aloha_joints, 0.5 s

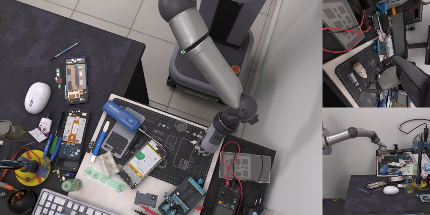R joints 109 -2 58 71 76 74 -114, 585 48 59, -1 -43 -90, 100 4 -3, 25, tips 12 13 105, 12 66 105, 5 36 63, -9 34 55. Torso joints 624. Camera 718 -20 912, -22 -9 -97, -35 94 -1
[1.905, -0.037, 1.015, 1.245, 1.334, 1.286, -1.996, 0.32, 0.012, 0.013, 0.105, 0.012, 0.066, 0.105, 0.005, 0.036, 0.063, -0.009, 0.034, 0.055, 0.624]

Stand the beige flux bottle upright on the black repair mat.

[1.864, 0.424, 1.164, 1.526, 1.372, 0.830, -1.969, 0.32, 0.012, 0.013, 0.105, 0.012, 0.066, 0.105, 0.005, 0.036, 0.062, -0.009, 0.034, 0.055, 0.624]
